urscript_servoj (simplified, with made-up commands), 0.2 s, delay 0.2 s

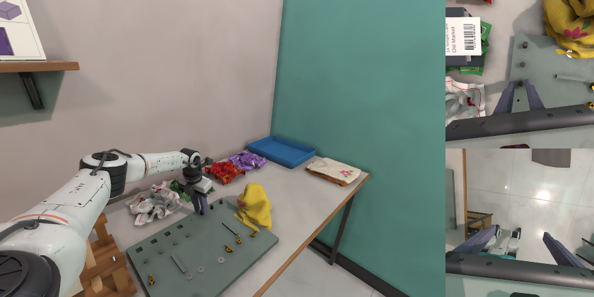R joints 135 32 -106 93 -52 98 -122, 416 -145 416, 0 0 -100, 0 -100 0, 128. L joints 70 65 -87 50 -86 62 -1, 504 627 43, 17 5 -98, 26 -97 0, 30. Torso joints 390. Base. Head 49 24. Camera 131 69 613, 60 69 -41, 75 -66 0
right: servoj([2.3527, 0.5580, -1.8476, 1.6281, -0.9136, 1.7021, -2.1214])
right: rq_move(0)
left: servoj([1.2181, 1.1401, -1.5176, 0.8673, -1.5023, 1.0905, -0.0258])
left: rq_move(196)
set_torso([0.390])
set_base([0.000, 0.000, 0.0000])
set_head([0.8492, 0.4212])

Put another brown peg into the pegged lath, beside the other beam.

left: servoj([1.2154, 1.1387, -1.5176, 0.8665, -1.5020, 1.0862, -0.0255])
left: rq_move(255)
